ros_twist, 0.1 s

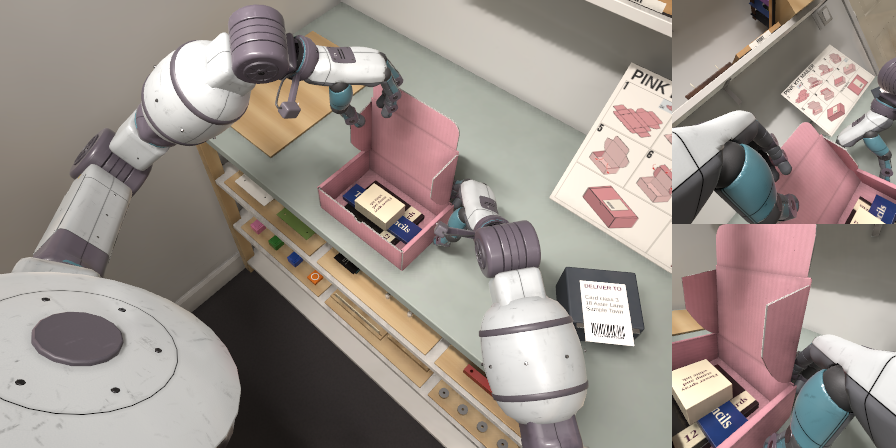R 769 90 849, -5 46 -89, 89 42 17, 70, tips 21 13 153, 30 103 155, 6 103 154. L 714 235 1088, 25 -3 -97, -87 43 -24, 28, tips 22 -33 153, 30 -81 155, 6 -81 154. Base. Camera 209 -253 1780, 36 44 -82, 71 -70 -7

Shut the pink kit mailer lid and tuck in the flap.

right_twist: {linear: {x: 0.000, y: 0.000, z: 0.000}, angular: {x: 0.00, y: 0.00, z: 0.00}}
right_gripper: {position: 0.070}
right_thumb: {thumb_x: 0.000, thumb_y: 0.000, thumb_z: 0.000}
right_index: {index_x: 0.000, index_y: 0.000, index_z: 0.000}
right_middle: {middle_x: 0.000, middle_y: 0.000, middle_z: 0.000}
left_twist: {linear: {x: 0.104, y: 0.007, z: 0.031}, angular: {x: -0.18, y: -0.03, z: 0.69}}
left_gripper: {position: 0.021}
left_thumb: {thumb_x: 0.000, thumb_y: 0.000, thumb_z: 0.000}
left_index: {index_x: 0.000, index_y: 0.000, index_z: 0.000}
left_middle: {middle_x: -0.005, middle_y: 0.011, middle_z: 0.004}
cmd_vel: {linear: {x: 0.000, y: 0.000}, angular: {z: 0.00}}
